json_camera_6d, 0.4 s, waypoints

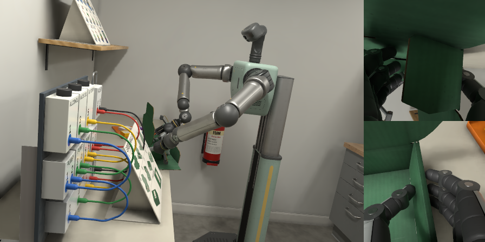R -171 110 1994, -82 57 3, -17 -29 94, 14, tips 0 -22 145, 23 10 147, 0 10 147, -23 11 147. L -149 171 1810, -42 32 85, -90 0 -44, 73, tips 0 49 145, 23 -47 146, 0 -42 147, -23 -42 147. Base. Camera 1451, 13 -97 -21
{"right": {"position": [-0.171, 0.110, 1.994], "rotation": [-0.542, -0.773, -0.330, -0.165, -0.287, 0.944], "gripper": 0.014, "thumb": [0.000, -0.022, 0.145], "index": [0.023, 0.010, 0.147], "middle": [0.000, 0.010, 0.147], "ring": [-0.023, 0.011, 0.147]}, "left": {"position": [-0.149, 0.171, 1.810], "rotation": [0.142, 0.947, -0.289, -0.897, 0.000, -0.442], "gripper": 0.073, "thumb": [0.000, 0.049, 0.145], "index": [0.023, -0.047, 0.146], "middle": [0.000, -0.042, 0.147], "ring": [-0.023, -0.042, 0.147]}, "base": [0.000, 0.000, 0.000]}

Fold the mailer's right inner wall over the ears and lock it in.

{"right": {"position": [-0.173, 0.111, 1.994], "rotation": [-0.543, -0.772, -0.330, -0.166, -0.286, 0.944], "gripper": 0.000, "thumb": [0.000, -0.013, 0.142], "index": [0.023, 0.006, 0.145], "middle": [0.000, 0.007, 0.145], "ring": [-0.023, 0.007, 0.145]}, "left": {"position": [-0.149, 0.183, 1.811], "rotation": [0.128, 0.943, -0.307, -0.891, -0.026, -0.453], "gripper": 0.072, "thumb": [0.000, 0.047, 0.145], "index": [0.023, -0.043, 0.147], "middle": [0.000, -0.043, 0.147], "ring": [-0.023, -0.042, 0.147]}, "base": [0.000, 0.000, 0.000]}
